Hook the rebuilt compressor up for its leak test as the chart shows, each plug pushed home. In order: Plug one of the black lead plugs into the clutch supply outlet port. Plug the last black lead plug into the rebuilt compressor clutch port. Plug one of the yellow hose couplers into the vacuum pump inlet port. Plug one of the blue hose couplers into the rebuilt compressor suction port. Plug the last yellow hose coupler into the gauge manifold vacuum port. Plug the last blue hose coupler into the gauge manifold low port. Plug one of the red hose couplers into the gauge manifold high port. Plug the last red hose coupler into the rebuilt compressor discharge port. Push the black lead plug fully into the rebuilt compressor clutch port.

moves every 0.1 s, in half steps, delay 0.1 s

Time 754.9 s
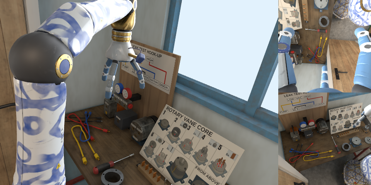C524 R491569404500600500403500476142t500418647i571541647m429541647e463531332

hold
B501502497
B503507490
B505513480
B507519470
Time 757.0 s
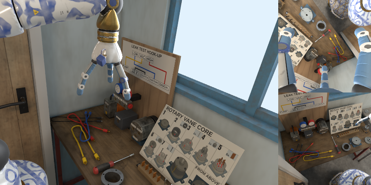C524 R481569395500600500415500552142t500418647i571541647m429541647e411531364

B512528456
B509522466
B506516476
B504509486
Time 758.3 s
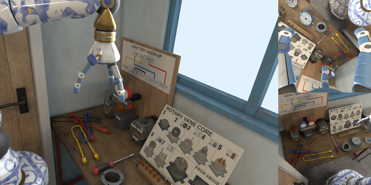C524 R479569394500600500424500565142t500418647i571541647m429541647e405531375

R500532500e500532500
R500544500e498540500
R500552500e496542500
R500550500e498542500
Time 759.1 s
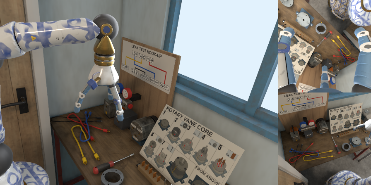C524 R479586394500600500424500565142t500418647i571541647m429541647e404546375

R500540500e500542500
R500540500e500542500
R500534500e502542500
R500522500e504534500
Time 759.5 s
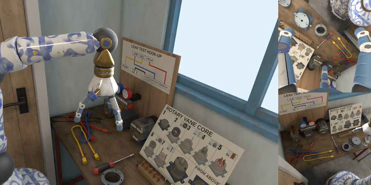C524 R479595394500600500424500565142t500418647i571541647m429541647e404555375

hold
hold
hold
hold
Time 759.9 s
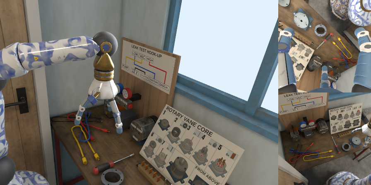C524 R479597394500600500424500565142t500418647i571541647m429541647e405560375

R497504510t500502500i499499500m501499500
R493508522t500507500i494497500m506497500
R490514539502502500500t500512500i490494500m510494500
R487518553502504500500t500511500i490495500m509495500
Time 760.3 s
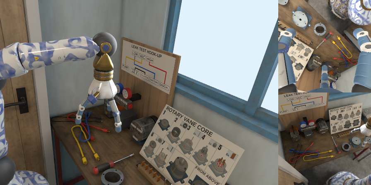C524 R478598398500600500424500565137t500423647i566538647m434538647e405560375

R482522567502506498500t500508499i491495499m509495499
R478526575504508498500t500506500i491495500m509495500
R479528579506510498500t500505500i491494500m509495500
R479528579506510498500t500506500i490494500m510494500
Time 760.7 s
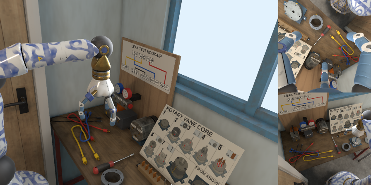C524 R474603412501600501427500569111t500435647i554531647m446531647e403560377

R479526579506510498500t500507500i490494500m510494500
R478526577506510498500t500508500i490494500m510494500
R478526577506512498500t500508500i490494500m510494500
R478528577506512498500t500508500i490494500m510494500
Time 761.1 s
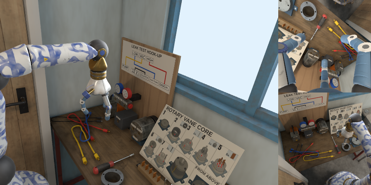C524 R470609430503600504433499574086t500444647i542524647m458524647e404560378

R479528579508512498500t500508500i489494500m510494500
R479526579508512496500t500509500i489494500m511494500
R478526577508514496500t500512500i489494500m511494500
R479526579508514496500t500512500i490494500m511494500
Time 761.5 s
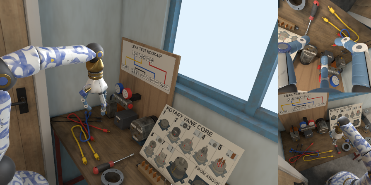C524 R466615447507599508441498580059t500455647i529517647m470517647e408560381

R480528577508514496500t500512500i495497500m505497500
R478528577508514496500t500512500i497498500m504498500
R478526577506514496500t500503499i495497498m505497498
R479526579506514496500t500512495i482490491m518489491
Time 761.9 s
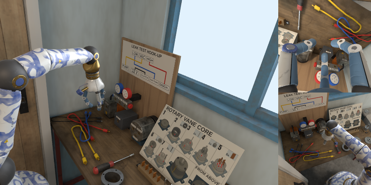C524 R462622464511599511450496586037t500471647i522513647m478513647e414562386

R479528579508514496500t500505500i500501500m500499500
R478528577508514496500t500502501i505503502m495503502
R480528577506514494500t500497502i506503503m494504503
R481528579506514494500t500500501i504502502m496503502
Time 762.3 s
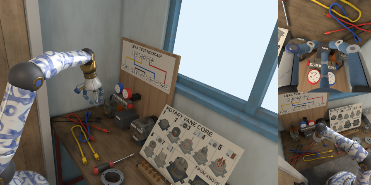C524 R457628481515598513459494591029t500475646i518511646m481510646e421566395

R479528579506514494500i502501501
R478528577506514494500
R478528577506512496500m499500500
R480528577504512496500
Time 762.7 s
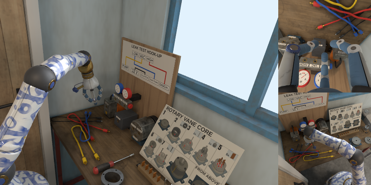C524 R453634498521597514468493595032t500476647i521512647m479512647e424572408

R482528577504512494500
R483532579504512494500
R484536575504512494500
R488544573504512494500
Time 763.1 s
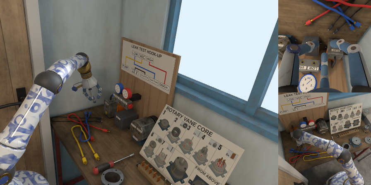C524 R449640515525596514477492597032t500476647i521512647m479512647e424582424

R494554564504510494500
R499562558504508494500
R507568546504508494500
R512574537504508496500
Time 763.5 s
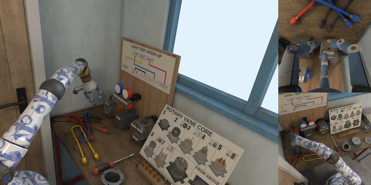C524 R447652529530594513484491598032t500476647i521512647m479512647e420596439

R515570525504506496500
R515562517502504498500
R511546509
R510532505e512516503
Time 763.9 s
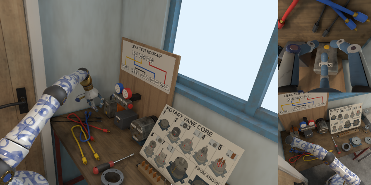C524 R450667534532594513488490599032t500476647i521512647m479512647e420606445

R506516502
hold
R500500500
hold
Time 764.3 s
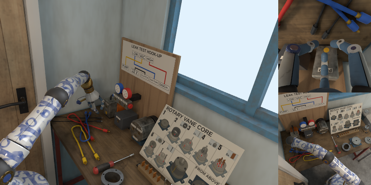C524 R451670535533594513488490599032t500476647i521512647m479512647e421609446

hold
hold
R502512504502502496500
R506528508502504494500
R507538510500506492500
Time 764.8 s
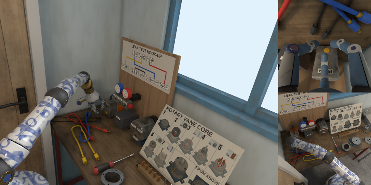C524 R452672535534593514489490599032t500476647i521512647m479512647e421609446

R505540510500506492500
R502538508502504494500
R502532504502502496500
R500524500
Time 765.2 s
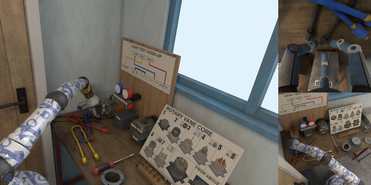C524 R453680537539591512492490599032t500476647i521512647m479512647e419615449

R500514500
R500506500
hold
hold
Ri502500501
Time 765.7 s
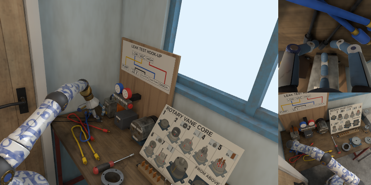C524 R453683537540591513492490599032t500476647i520512646m479512647e419615449

Rt500503500i499499501m503499500
R500504500t500505500i497498501m505498500
R502508500t500505500i496497500m505498500
R502510500t500505500i496497500m505497500
R502510498t500505500i497497501m505497500
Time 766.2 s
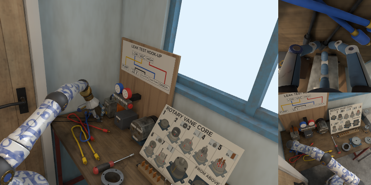C524 R453683537540591513492490599021t500481647i515510646m483510647e419616449

R502510498t500501500i502500501m505497500
R502512500t500499500m505497500
Rt500501499i501498500m501499499
Rt500504499i497496499m505497497
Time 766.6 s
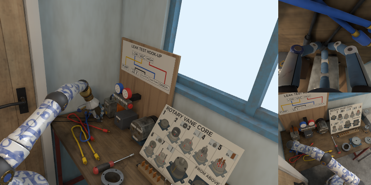C524 R453683537540591513492490599016t500483646i513510646m487508648e419615449

Rt500508498i493493497m509494495
Rt500510496i491492495m512493493
Rm511492493
hold
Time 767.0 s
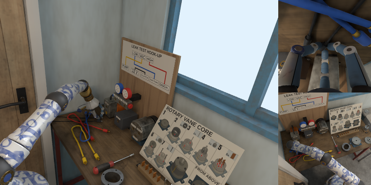C524 R453684537540591512492490599014t500484646i511509645m488508647e419616449

Rt500508497
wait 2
R500506502t500504498i497496498m506496497
R500504502500500502500t500500499i500500501m501500500
R500500502498498508500t500499500i501500500m499501500
R502496502497498516500t500499500i502501500m498501500
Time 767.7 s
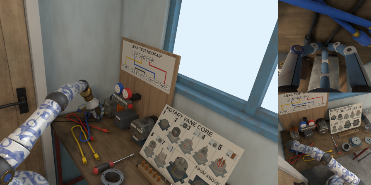C524 R453684537540591512492490599014t500484646i511510645m488508647e419616449

R504494504495498520500t500498500m497501500
R504494502495500520500t500497500i503501500m497501500
R502500500499500512500t500494500i507502500m493503500
R502504500i507502501
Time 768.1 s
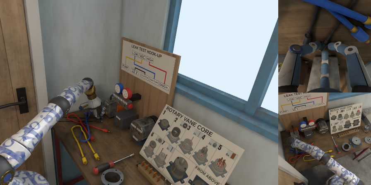C524 R453683537527596510492492599019t500481646i513511645m485510647e421624451

Rt500497501i506501501
hold
Ri503500501
hold
Rt500503500i500498501m503498500
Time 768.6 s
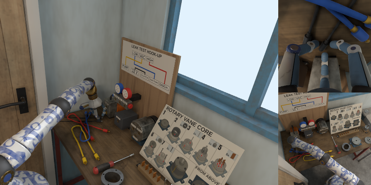C524 R453683537526596510492492599031t500476647i519512646m479512647e421624451

R500504500t500506500i497497501m505497500
R500506500
R500510500t500506500i496497500m505497500
R502510500t500506500i497497501m505497500
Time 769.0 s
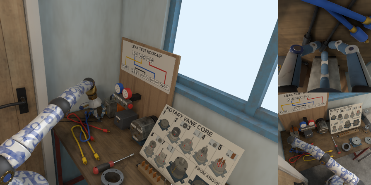C524 R453683538525596510492491599021t500482647i515510646m484510647e421624451

R502512500t500501499i501499500m501499499
Rt500503498i497497498m505496497
Rt500506497i493494496m509494495
Rt500508496i491493495m511492494
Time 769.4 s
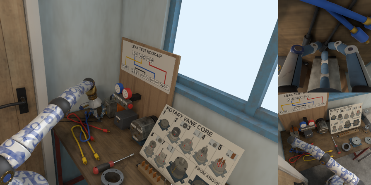C524 R453684537526596510492491599018t500483646i514510646m485509647e421624451

R498512502499500490500m509493495
R496512502501500480500
R496514500504500472500
R496514500504498470500t500507498i495493497m508492495
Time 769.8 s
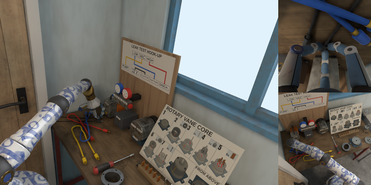C524 R453684537535593510491492599014t500485645i511509644m487509646e420621451

R498512500503498480500
R500512502502500492500
Ri497492498
hold
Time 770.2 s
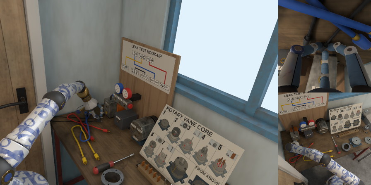C524 R452684537547588512490491599014t500485645i510510644m487509646e417615450

hold
R502510502t500505498i497495498m506494496
R502506502500500502500t500502500i499498500m502498499
R502502502499498510500t500499500i501500500m499500500
R502500504497498518500t500499500i501500500m499501500
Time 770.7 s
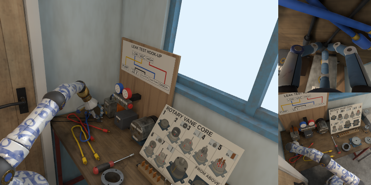C524 R452684537545588512490492599015t500484646i510510645m487509646e417615450

R502498504497498522500t500498500i502501500m498501500
R502496504495498524500t500498500i503501500m497501500
R502494504495496522500t500494500i506502500m494503500
R502496502497496520500i507501501e487580523
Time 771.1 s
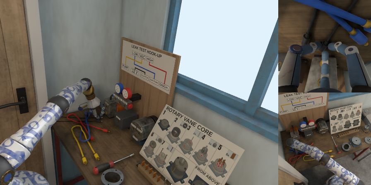C524 R452683538530595510489493599020t500481646i513511645m485510646e420622451

R502500498499498514500i506501501m496501500
R500504498t500498501
R500502498i503500501m498500501
hold
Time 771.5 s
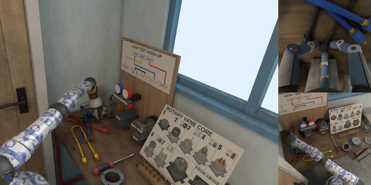C524 R452683538521597509488493599030t500476646i519512646m480512646e419632454

R500502500m499500500
Ri502500501
Ri503500501
Rt500502500i501499501m502499500e492522506
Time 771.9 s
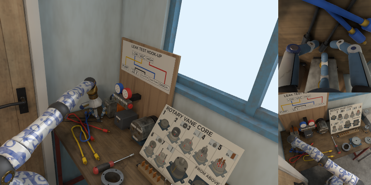C524 R452683538522597510488493599031t500476647i519512646m479512646e419631453

R498504500t500505500i498498501m504498500
R496506500t500505500e500494502
R498508500t500505500i497498501m504498500e506486500
R502510500t500505500i498497501m504498500e504492500
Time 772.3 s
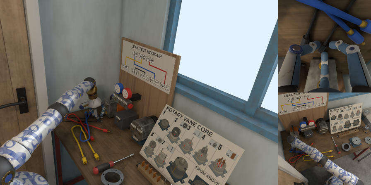C524 R451684538521597510488493599024t500480646i517511646m482510646e418632454

Rt500505500i497497501m504498500e502498502
R502512500t500499500i497497501m504497500
Rt500501500i500499500m501498499
Rt500504498i497497498m505496497
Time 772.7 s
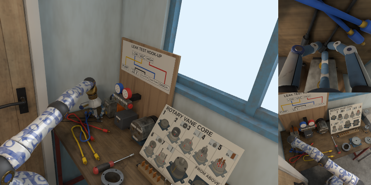C524 R451684538522597510488492599018t500484646i513509646m484510648e419630453

R500512502501500490500t500508497i494495496m510493495
R498512502503500480500t500509496i491493495m512492494
R496514500504500472500m509493495
R496514500506500468500i493492496m506494496
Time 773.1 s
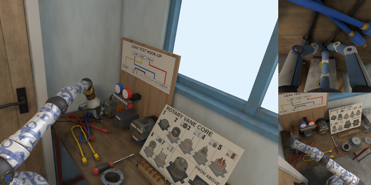C524 R451684538531594511488493599012t500485645i510509645m489509645e418622452

R498514500507500478500i495492496m504494497
R500512502
R502512502i496491496
hold
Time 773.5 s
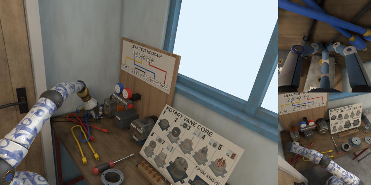C524 R451684538544589514487491599011t500486645i510509645m490508645e414614450

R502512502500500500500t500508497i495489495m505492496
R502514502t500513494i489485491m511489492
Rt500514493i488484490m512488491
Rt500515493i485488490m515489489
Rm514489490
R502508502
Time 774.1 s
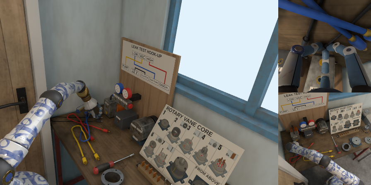C524 R451684538544589514487491599010t500486645i509509644m491508644e414614450

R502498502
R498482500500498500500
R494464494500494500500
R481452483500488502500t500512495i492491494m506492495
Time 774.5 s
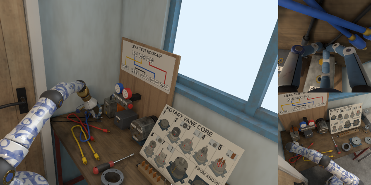C524 R451683538543589513487492599008t500485646i508509644m494508643e414613450

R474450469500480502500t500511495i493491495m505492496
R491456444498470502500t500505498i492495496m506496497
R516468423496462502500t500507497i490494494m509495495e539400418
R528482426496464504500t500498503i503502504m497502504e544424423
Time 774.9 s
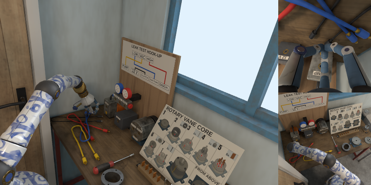C524 R447673531540589520472492596000t500492643i506503643m494503642e414597440

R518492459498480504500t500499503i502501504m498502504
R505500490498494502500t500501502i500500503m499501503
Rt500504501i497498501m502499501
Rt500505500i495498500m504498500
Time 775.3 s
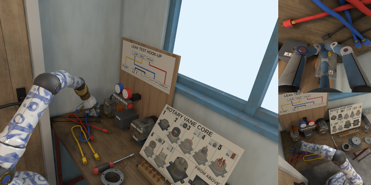C524 R451671521535590525456492590002t500491646i508504647m492505646e420587430

Rm504497500
R500502506t500501499i498499499m502498500
R499504516t500493500i505503499m495502500
R500506534500504502500t500485499i512507499m488507499
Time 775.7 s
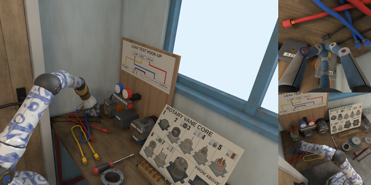C524 R451671522535590524456493590000t500493648i507504648m493504648e420587431

R501512550500512506500t500485499i513507499m487508499
R501514560499520510500
R502514564499524510500
R501514554500520508500
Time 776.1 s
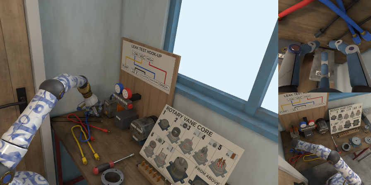C524 R451673531533592521465492593028t500477647i519511647m481511647e420599440

R500512542502512506500i501501500
R501506524
R501502510
hold
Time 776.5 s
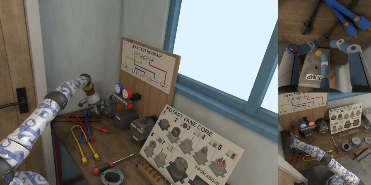C524 R451675540530594518474490596032t500476647i521512647m479512647e418615449

hold
R502502500
R502512502500504500500
R502524506500508500500
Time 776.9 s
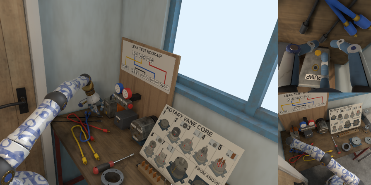C524 R451676541530594518474490596032t500476647i521512647m479512647e418615449

R502530506500508500500
R502530502500508500500
R500522500
R500516500
